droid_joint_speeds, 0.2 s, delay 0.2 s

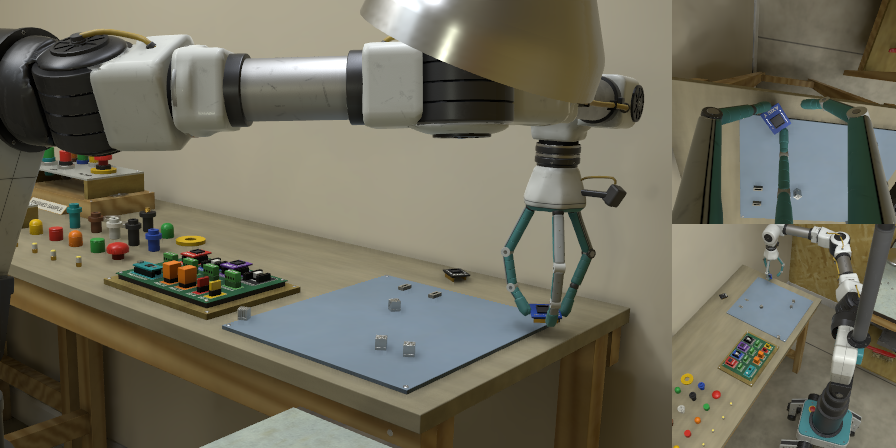R joints 115 77 -117 70 -84 85 29, 507 -598 35, -3 -1 -100, -80 60 2, 50, tips 0 -29 200, 31 18 199, -25 14 200. Torso joints 281. Base. Camera -681 -868 418, 87 44 -22, 45 -89 2

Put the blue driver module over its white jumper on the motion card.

[0.09, 0.01, 0.05, 0.02, -0.04, 0.14, 0.01, 0.80, 0.000, 0.000, 0.000, 0.000, 0.000, 0.000, 0.000, 0.000, 0.000, 0.000, 0.000, 0.000, 0.00]
